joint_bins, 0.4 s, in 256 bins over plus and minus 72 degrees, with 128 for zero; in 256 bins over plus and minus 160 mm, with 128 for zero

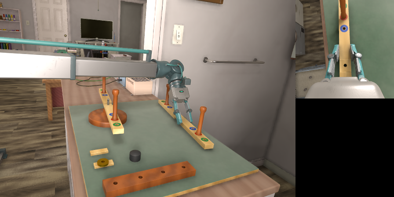R joints -4 87 290 294 -43 -96 -80, 1071 -75 38, -8 -68 -73, -99 12 0, 31. Torso joints 616. Camera 623 -685 353, 40 86 -31, 91 -40 7

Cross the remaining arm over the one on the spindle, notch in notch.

127 132 111 111 127 137 113 0 128
